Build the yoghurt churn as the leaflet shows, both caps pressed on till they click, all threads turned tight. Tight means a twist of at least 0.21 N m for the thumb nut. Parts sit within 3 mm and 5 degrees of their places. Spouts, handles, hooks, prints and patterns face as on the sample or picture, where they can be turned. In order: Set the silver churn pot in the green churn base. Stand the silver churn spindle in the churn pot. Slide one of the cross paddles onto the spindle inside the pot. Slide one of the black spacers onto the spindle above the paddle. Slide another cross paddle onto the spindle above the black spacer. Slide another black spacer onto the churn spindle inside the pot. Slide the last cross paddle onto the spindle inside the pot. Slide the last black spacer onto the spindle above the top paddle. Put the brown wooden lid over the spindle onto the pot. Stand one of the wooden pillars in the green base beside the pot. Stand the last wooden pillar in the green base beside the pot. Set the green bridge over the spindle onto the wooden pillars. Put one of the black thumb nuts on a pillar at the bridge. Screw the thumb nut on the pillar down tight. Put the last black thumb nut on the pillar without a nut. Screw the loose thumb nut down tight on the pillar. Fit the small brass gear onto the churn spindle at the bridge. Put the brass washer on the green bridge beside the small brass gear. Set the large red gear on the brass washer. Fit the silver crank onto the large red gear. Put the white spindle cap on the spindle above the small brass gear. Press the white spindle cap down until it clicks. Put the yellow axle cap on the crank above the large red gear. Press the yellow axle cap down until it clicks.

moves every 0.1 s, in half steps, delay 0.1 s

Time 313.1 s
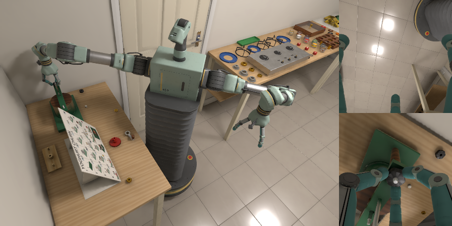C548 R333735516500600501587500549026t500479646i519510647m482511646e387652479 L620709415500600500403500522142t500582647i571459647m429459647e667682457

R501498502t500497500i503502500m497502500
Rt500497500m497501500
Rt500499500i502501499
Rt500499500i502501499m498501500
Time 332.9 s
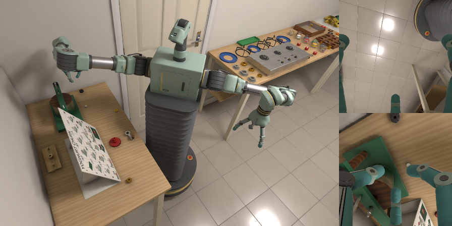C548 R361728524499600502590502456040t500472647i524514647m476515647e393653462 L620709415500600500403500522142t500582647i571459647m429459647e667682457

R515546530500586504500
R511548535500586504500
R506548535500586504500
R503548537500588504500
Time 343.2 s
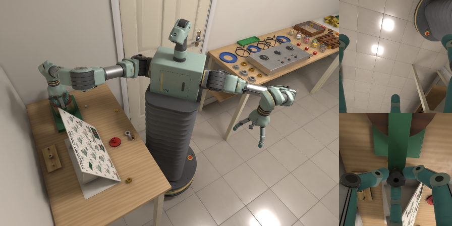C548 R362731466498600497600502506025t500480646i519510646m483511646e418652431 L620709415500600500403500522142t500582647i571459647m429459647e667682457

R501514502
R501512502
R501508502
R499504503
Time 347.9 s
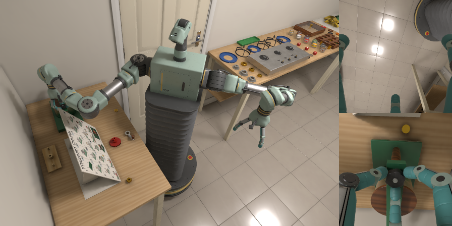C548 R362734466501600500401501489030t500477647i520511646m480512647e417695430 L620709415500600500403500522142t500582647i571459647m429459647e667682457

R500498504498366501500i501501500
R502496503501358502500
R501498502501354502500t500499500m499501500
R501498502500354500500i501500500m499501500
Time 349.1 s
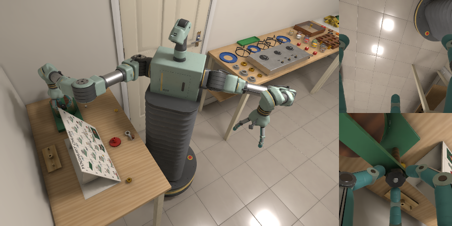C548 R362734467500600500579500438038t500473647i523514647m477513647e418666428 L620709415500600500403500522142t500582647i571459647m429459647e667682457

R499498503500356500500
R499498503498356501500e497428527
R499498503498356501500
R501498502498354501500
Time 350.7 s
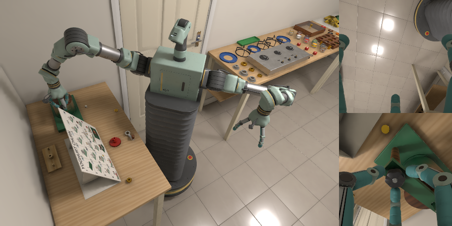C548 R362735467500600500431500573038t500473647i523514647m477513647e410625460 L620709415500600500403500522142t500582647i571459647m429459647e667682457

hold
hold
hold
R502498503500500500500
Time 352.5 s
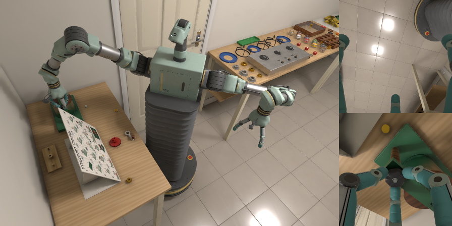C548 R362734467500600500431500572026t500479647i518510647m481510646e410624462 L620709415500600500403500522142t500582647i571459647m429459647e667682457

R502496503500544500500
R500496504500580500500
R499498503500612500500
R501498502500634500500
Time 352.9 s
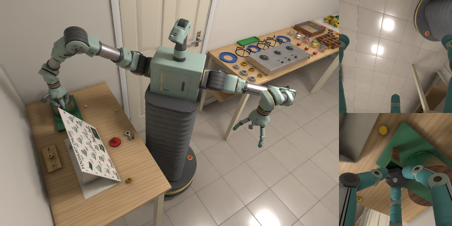C548 R362734467500600500447500585026t500479647i519509647m483511646e410625460 L620709415500600500403500522142t500582647i571459647m429459647e667682457

R501498502500644500500t500512495i484493492m512491493
R501498502500646500500t500510496i486494494m510492495
R499498503500646500500
R499498503500644500500
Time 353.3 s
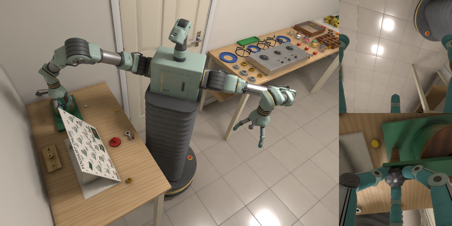C548 R362734467500600500521500598026t500479647i518509647m483511646e413631449 L620709415500600500403500522142t500582647i571459647m429459647e667682457

R499498503500644500500
R501498502500644500500
R501498502500644500500
R501498502500644500500
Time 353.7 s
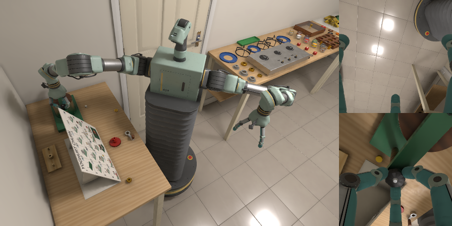C548 R362734467500600500586500552026t500479647i518510647m482511646e416642439 L620709415500600500403500522142t500582647i571459647m429459647e667682457

R499498503500646500500
R499498503500646500500
R499498503500646500500
R499498503500644500500
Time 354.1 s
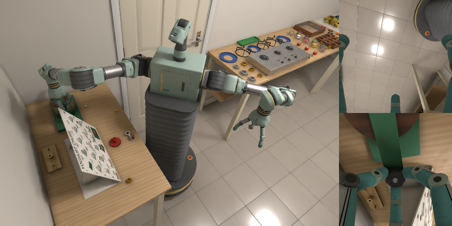C548 R362734467500600500596500473026t500479646i518510647m482511646e418653431 L620709415500600500403500522142t500582647i571459647m429459647e667682457

R499498503500644500500
R499498503500646500500m511491494
R501498502500646500500
R499498503500646500500i486494493e503568489
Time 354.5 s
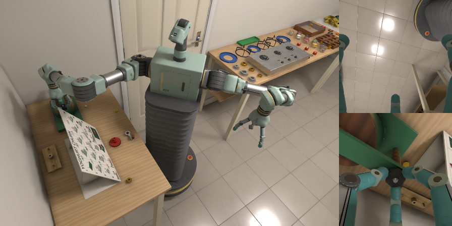C548 R362734467500600500547500412026t500479646i518510647m482511646e419665428 L620709415500600500403500522142t500582647i571459647m429459647e667682457

R499498503500646500500
R500498504500646500500
R500498504500646500500t500511495i486493493
R500498504500644500500
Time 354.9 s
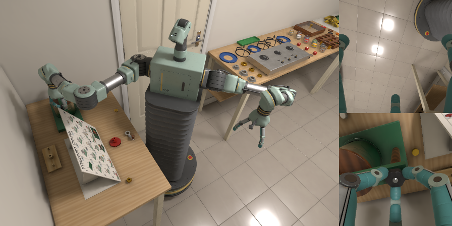C548 R362734467500600501467500406026t500479647i518510647m482511646e419676426 L620709415500600500403500522142t500582647i571459647m429459647e667682457

R500498504500644500500t500512495i484492492m513490492
R500498504500646500500t500513494i482491491m515489491e497558506
R499498503500638500500t500514494i482490490m516488491
R501498502498600501500
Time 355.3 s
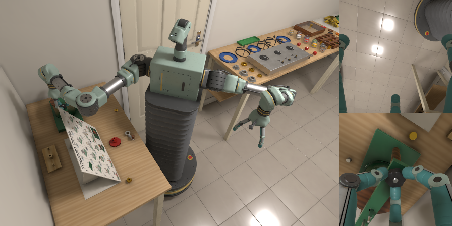C548 R362734467500600501409500459025t500479646i518510647m482510646e418687427 L620709415500600500403500522142t500582647i571459647m429459647e667682457

R501498502500556500500t500512495i484492492m513490493
Rt500513494i483491491m515489492
Rt500510496i487494494m511492494
hold
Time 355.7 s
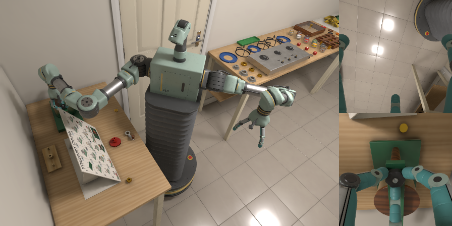C548 R362735467500600500400500503025t500479646i518510646m482510646e417692428 L620709415500600500403500522142t500582647i571459647m429459647e667683457

hold
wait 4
Rt500505498i493496497m506496497
R501498502498496501500t500499500i499500500m501500500
R501498502498480501500t500498500i501501500m499501500
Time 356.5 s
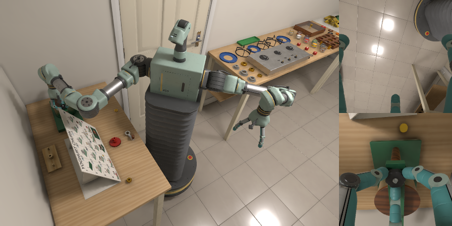C548 R362735466500600501400500503026t500479646i518511647m481511646e417692428 L620709415500600500403500522142t500582647i571459647m429459647e667683457

R501498502498456501500t500497500i502501500m498501500
R501498502500422500500t500497500i503502500m497502500
R501498502500390500500t500496500i503501500m497502500
R498498501500370500500t500498500i503501500
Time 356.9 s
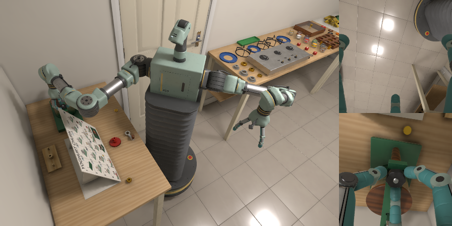C548 R362735467500600500403500476033t500475647i520513647m479512647e418690428 L620709415500600500403500522142t500582647i571459647m429459647e667683457

R498498501500360500500
R498498501500358500500t500499500
R501498502500358500500
R501498502500358500500
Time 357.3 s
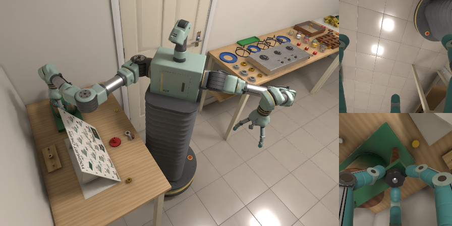C548 R362735466500600500448500415037t500473647i523513647m477513647e418680426 L620709415500600500403500522142t500582647i571459647m429459647e667683457

R501498502500360500500
R499498503500360500500e501432506
R499498503500358500500
R499498503500358500500
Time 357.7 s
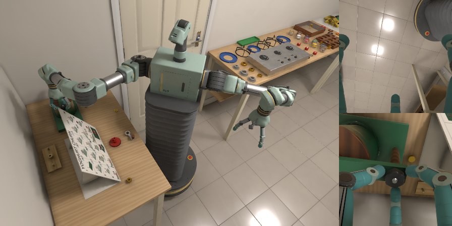C548 R362735466500600500524500403038t500473647i523513647m477513647e419670427 L620709415500600500403500522142t500582647i571459647m429459647e667683457

R499498503500358500500
R499498503500358500500
R501496502500358500500
R501498502500358500500
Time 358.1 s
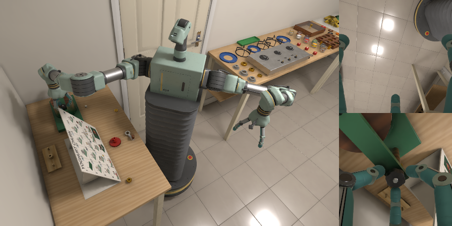C548 R362735466500600500586500450038t500473647i523513647m477513647e418659430 L620709415500600500403500522142t500582647i571459647m429459647e667682457

R501498502500360500500e494430533
R499498503500360500500
R499498503498360501500
R499498503498358501500
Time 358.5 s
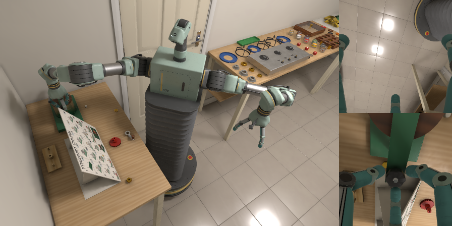C548 R362735466500600500596500526038t500473647i523513647m477514647e417647435 L620709415500600500403500522142t500582647i571459647m429459647e667682457

R499498503500358500500
R500498500500358500500
R500496500500358500500
R501498502500358500500
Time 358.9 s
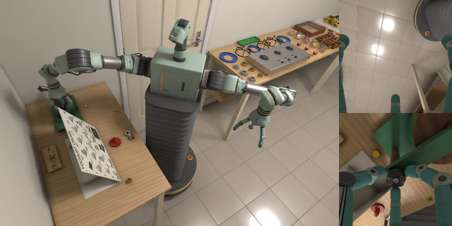C548 R362735466500600500548500588038t500473647i523513647m477514647e415637443 L620709415500600500403500522142t500582647i571459647m429459647e667682457

R499496503500358500500
R500498504500360500500
R499498503500360500500
R499498503500360500500
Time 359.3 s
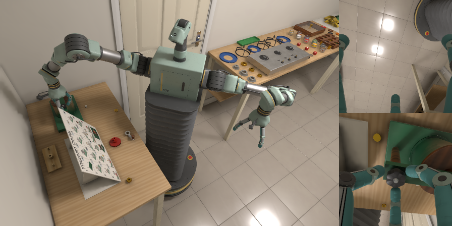C548 R362735467500600500471500596038t500473647i523513647m477514647e412628454 L620709415500600500403500522142t500582647i571459647m429459647e667682457

R501498502500366500500e470468596
R500496500500402500500
hold
hold
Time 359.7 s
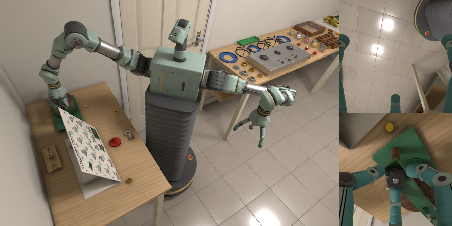C548 R362735466500600500417500555038t500473647i523513647m477514647e408622468 L620709415500600500403500522142t500582647i571459647m429459647e667682457

hold
hold
hold
R500498504t500505500i495497500m505497500
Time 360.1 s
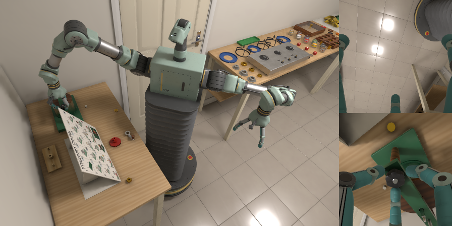C548 R362735466500600501415499552038t500473647i523513647m477514647e407622470 L620709415500600500403500522142t500582647i571459647m429459647e667682457

R500498504499504498500
R500498504497520499500t500505500i495497500
R501498502498542501500t500505500i494497500m505497500
R501498502500578500500t500503500i499499500m500500499
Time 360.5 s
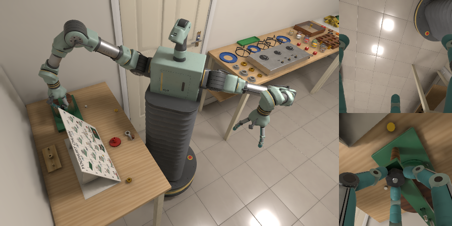C548 R362735467500600500417500556029t500477647i519511647m480512647e407622470 L620709415500600500403500522142t500582647i571459647m429459647e667682457

R501500502500608500500t500505498i492496496m507495497
R501500502500630500500t500510495i485492492m514491493
R501500502500636500500i485493492m513491493
R501498502500638500500
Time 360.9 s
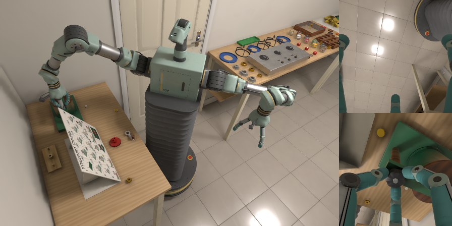C548 R362735467500600500463500593026t500479646i518510647m482511647e409624463 L620709415500600500403500522142t500582647i571459647m429459647e667682457

R501498502500638500500
R501498502500640500500
R501498502500640500500i486494493m512492494
R501498502500640500500
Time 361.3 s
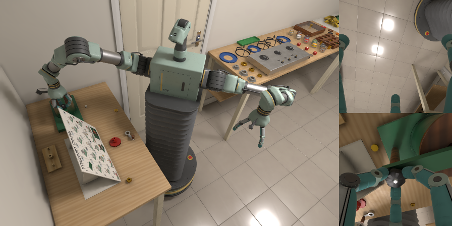C548 R362735467500600500539500592025t500479646i518509647m482511646e413630451 L620709415500600500403500522142t500582647i571459647m429459647e667682457

R500498500500638500500
R501498502500638500500
R500498500500638500500
R501498502500640500500
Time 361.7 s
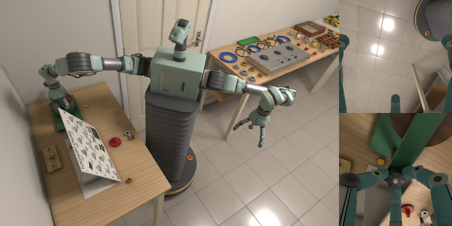C548 R362735467500600500593500538025t500479646i518510647m482511646e415639441 L620709415500600500403500522142t500582647i571459647m429459647e667682457

R501498502500640500500
R501498502500640500500i484494493m512491494
R501498502500638500500i485495493m511491494
R501498502500638500500
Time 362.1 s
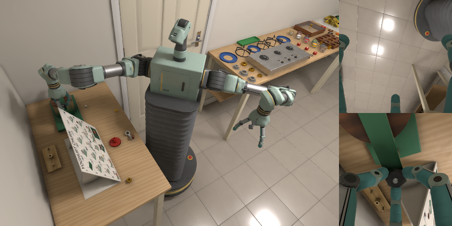C548 R362735467500600500592500461025t500479646i518510647m482511646e417650433 L620709415500600500403500522142t500582647i571459647m429459647e667682457

R501498502500638500500e507564475
R500498500500640500500
R500498500500640500500
R500498500500640500500
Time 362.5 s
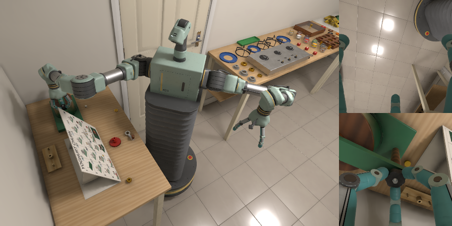C548 R362735467500600500538500407025t500479646i518510646m482510646e418661429 L620709415500600500403500522142t500582647i571459647m429459647e667682457

R499498503500640500500
R499498503500640500500t500511496i484495493m513492494
R499498503500640500500e498560497
R499498503500640500500t500511495m514492493
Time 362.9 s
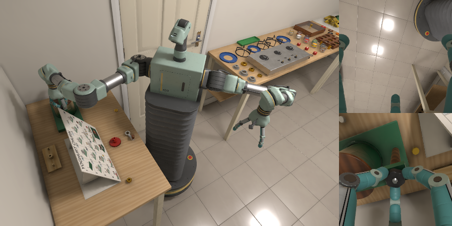C548 R362735466500600500461500408025t500479646i517510646m482510646e419672426 L620709415500600500403500522142t500582647i571459647m429459647e667682457

R499498503500640500500t500511495i484493493m515492493
R499498503500640500500t500512495i483493492m516491492
R499498503500632500500i483492491
R499498503498596501500t500512494m517490491
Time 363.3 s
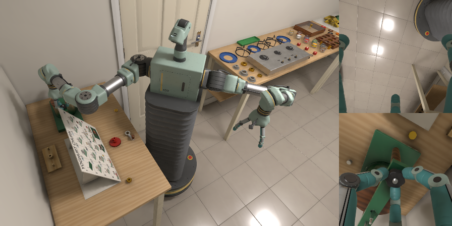C548 R362735466500600501407500462025t500479646i517510647m482510646e418682426 L620709415500600500403500522142t500582647i571459647m429459647e667682457

Ri482492491
Rt500513494
R501498502500504500500
hold
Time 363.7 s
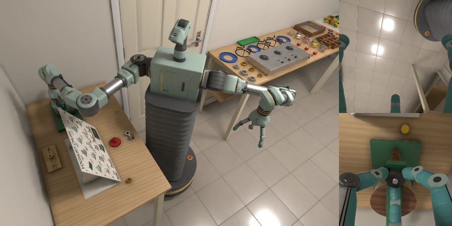C548 R362735466500600500400500494025t500479646i517510646m482510646e418688427 L620709415500600500403500522142t500582647i571459647m429459647e667682457

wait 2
Rt500507497i490496496m509495496
Rt500501500i499500500m501500500
Rt500498500i501501500m499501500
Rt500497500i502501500m498501500
Rt500496500i503502500m497501500
Rm497501500
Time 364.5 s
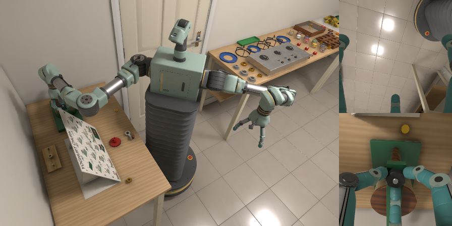C548 R362735466500600500400500494030t500477646i519511647m479512647e418688427 L620709415500600500403500522142t500582647i571459647m429459647e667682457

Ri502501500
Rt500499500i503501500
Rt500499500m499501500
Rt500499500
R499498503500490500500
R499498503500470500500
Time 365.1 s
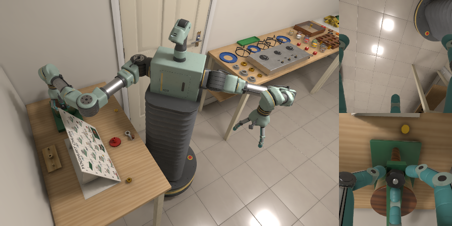C548 R362735466500600500400500494037t500474646i523513647m477513647e418688427 L620709415500600500403500522142t500582647i571459647m429459647e667682457

R499498503499438498500
R499498503499404498500
R501498502499378498500t500499500e504440495
R499498503500364500500
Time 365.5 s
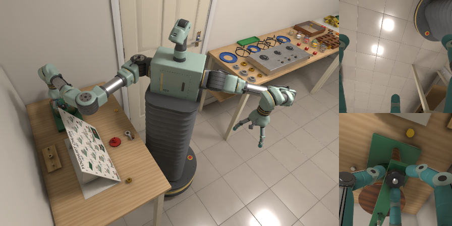C548 R362735466501600500409501459038t500474646i523513647m476513647e418684427 L620709415500600500403500522142t500582647i571459647m429459647e667682457

R501498502500360500500
R501498502498358501500
R501498502498358501500
R499498503500358500500e501430509
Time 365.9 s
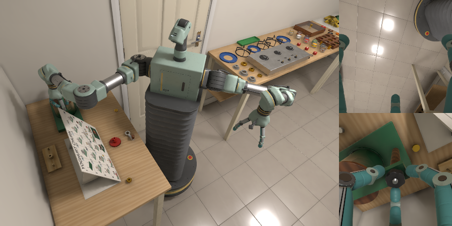C548 R362735466500600500464500407038t500473646i523513647m476513647e419674427 L620709415500600500403500522142t500582647i571459647m429459647e667682457

R499498503500358500500
R499498503500358500500
R501496502500358500500
R501498502500360500500
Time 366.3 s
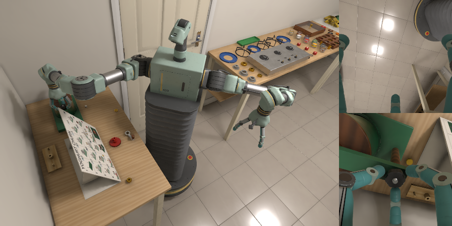C548 R362735467500600500542500409038t500473646i523513647m476513647e418662429 L620709415500600500403500522142t500582647i571459647m429459647e667682457

R501498502500360500500
R499498503500360500500
R499498503500358500500
R499498503498358501500
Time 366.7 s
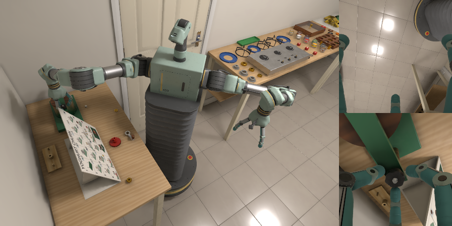C548 R362735467500600500594500466038t500473646i523513647m476513647e418652432 L620709415500600500403500522142t500582647i571459647m429459647e667682457

R499498503498358501500e491430544
R499498503498358501500
R499496503500358500500
R500496500500358500500
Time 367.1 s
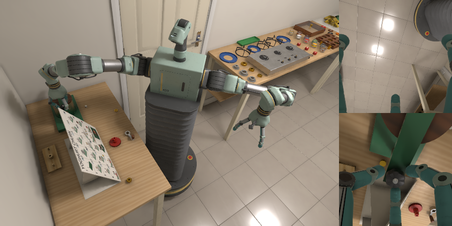C548 R362735467500600500590500544038t500473646i523513647m476513647e416641439 L620709415500600500403500522142t500582647i571459647m429459647e667682457

R500498500500360500500
R500498500500360500500
R499498503500360500500
R499498503500358500500
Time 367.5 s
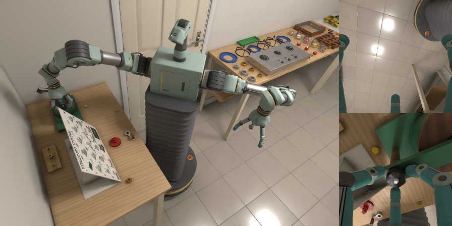C548 R362735466500600500532500595038t500473646i523513647m476513647e413632449 L620709415500600500403500522142t500582647i571459647m429459647e667682457

R499498503498358501500
R501498502498358501500
R501498502500360500500
R501498502500360500500
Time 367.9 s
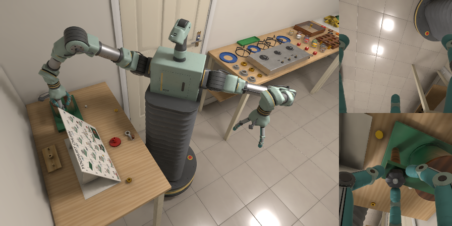C548 R362735467500600500454500589038t500473646i523513647m476513647e410625461 L620709415500600500403500522142t500582647i571459647m429459647e667682457

R499498503500384500500
R498496501500426500500
R499498503500466500500
hold
